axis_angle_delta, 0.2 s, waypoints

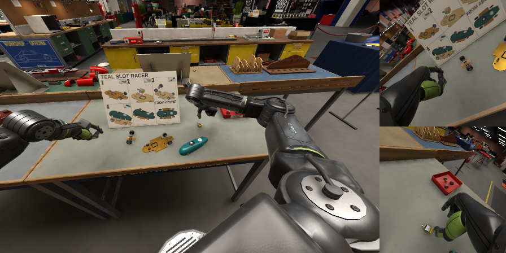R 538 -398 85, 20 0 -98, 0 -100 0, 29, tips 15 16 124, 16 77 125, 7 43 74, -10 40 66, -21 39 59. L 589 137 116, 0 1 -100, -94 34 0, 0, tips 33 -78 94, 29 -110 121, 6 -41 64, -10 -38 58, -22 -38 54. Base. Head -30 43. Camera 95 -42 529, 63 -37 -69, -50 -86 0

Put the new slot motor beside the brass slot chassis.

right position: 0.1 2.1 -1.4; rotation: 0.16 -0.44 -0.89 0.9; thumb: 0.0 0.0 0.0; index: 0.0 0.0 0.0; middle: 0.0 0.0 -0.1; ring: 0.0 0.0 0.0; little: 0.0 0.0 0.0
left position: 0.0 0.0 0.0; thumb: 0.0 0.0 0.1; index: 0.0 0.0 0.0; middle: 0.0 0.0 0.0; ring: 0.0 0.0 0.0; little: 0.0 0.1 0.1
base: 0.0 0.0 0.0
